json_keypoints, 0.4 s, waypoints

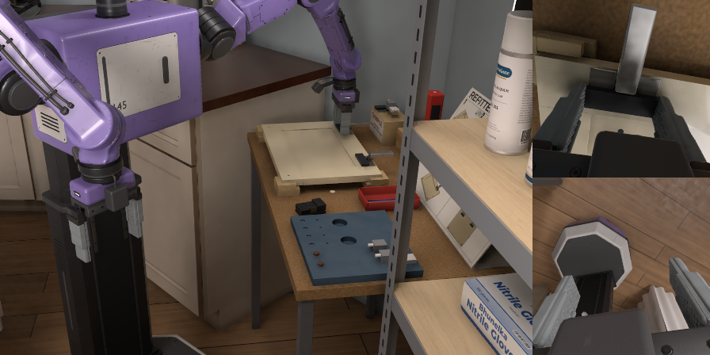R 340 -253 980, 0 1 -100, -1 -100 0, 94. L 106 749 837, 0 0 -100, 77 -64 0, 70. Base. Camera 1145 -757 1548, -60 67 -44, 74 67 1
{"right": {"points": [340.0, -254.1, 1099.5, 340.2, -196.5, 979.8, 339.4, -310.5, 979.3]}, "left": {"points": [105.8, 748.3, 956.9, 140.5, 719.5, 836.8, 71.3, 777.6, 836.9]}, "base": [0.0, 0.0, 0.000]}

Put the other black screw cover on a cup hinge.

{"right": {"points": [340.8, -250.4, 1100.6, 340.9, -193.2, 980.7, 340.1, -307.2, 980.5]}, "left": {"points": [104.9, 748.7, 957.6, 143.3, 716.6, 837.6, 66.5, 781.1, 837.7]}}
